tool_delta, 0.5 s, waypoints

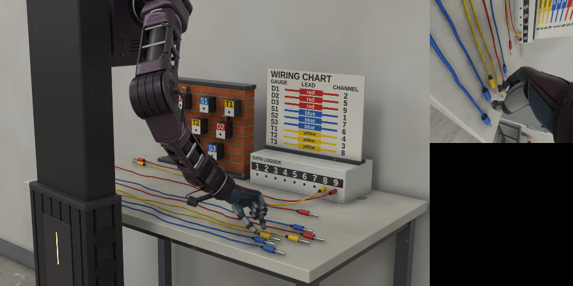R 106 523 1427, 49 76 -42, 65 0 76, 11, tips 13 22 104, 13 56 105, 5 36 62, -8 33 55, -18 33 50. Base. Camera 561, 0 22 98, 100 0 0

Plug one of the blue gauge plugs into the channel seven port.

R515500522500500500501t500500500i500500500m500500499r500500500l500500500 B500500500
